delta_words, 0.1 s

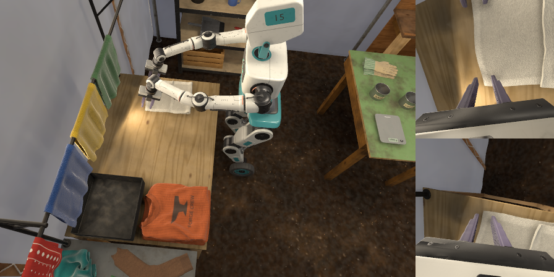R -283 1480 1174, -28 96 2, 96 28 -7, 36. L -302 1479 975, -28 96 1, 96 28 -7, 39. Base. Camera 2304, 5 89 45, 100 -6 0

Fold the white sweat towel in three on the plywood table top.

R down 2 tipaway 0 open 1 L down 3 tipaway 0 B500500500
